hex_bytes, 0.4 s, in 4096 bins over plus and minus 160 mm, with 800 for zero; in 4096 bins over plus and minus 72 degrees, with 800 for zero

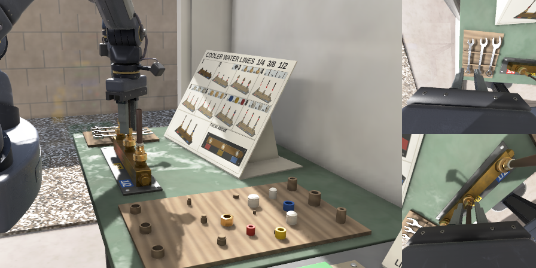R -173 248 1000, 0 100 0, -38 0 -93, 27. L -263 181 1326, 0 100 0, 35 0 -94, 24. Base. Camera 1131, 0 26 97, 100 -1 0

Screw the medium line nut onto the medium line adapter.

8008018017FD8032E1C24800800800800800800C8C800800800
